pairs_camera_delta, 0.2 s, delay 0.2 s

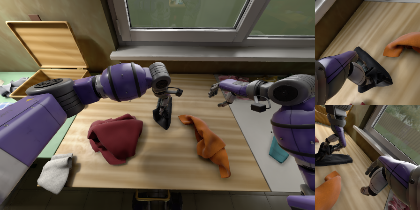R 263 -24 472, -8 47 88, -46 -80 39, 40, tips 15 19 124, 21 74 126, 4 74 125, -12 75 122. L 24 32 535, -16 86 49, -36 41 -84, 5, tips 15 -32 125, 21 -52 126, 4 -52 126, -13 -47 122. Base. Head 0 53. Camera 1293, 0 -61 -79

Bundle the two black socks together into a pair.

R: position x=+0 y=+0 z=+0 rotation rx=+0.0 ry=-0.1 rz=+0.0 grip=+1 thumb thumb_x=+0 thumb_y=+0 thumb_z=+0 middle middle_x=+0 middle_y=+0 middle_z=+0 ring ring_x=+0 ring_y=+0 ring_z=-1 | L: position x=+14 y=-10 z=+23 rotation rx=-6.6 ry=-4.1 rz=-1.3 grip=-5 thumb thumb_x=+2 thumb_y=-19 thumb_z=-6 index index_x=-1 index_y=+10 index_z=-4 middle middle_x=+0 middle_y=+5 middle_z=-2 ring ring_x=+0 ring_y=+1 ring_z=+0 | base forward=+0 left=+0 turn_left=+0.0
